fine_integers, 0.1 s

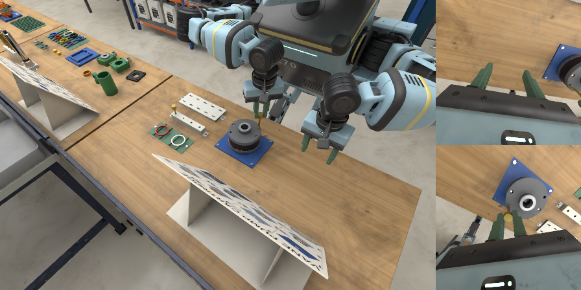R 432 35 970, 0 -1 -100, 72 -70 1, 19. L 469 249 963, 1 1 -100, -1 -100 -1, 64. Base. Camera 939 324 1522, -45 -44 -77, -64 77 -7
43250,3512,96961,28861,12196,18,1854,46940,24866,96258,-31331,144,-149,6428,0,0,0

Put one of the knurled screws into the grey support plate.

43349,3411,96561,28873,12185,17,0,46933,24878,96250,-31330,145,-149,6428,23,-9,1
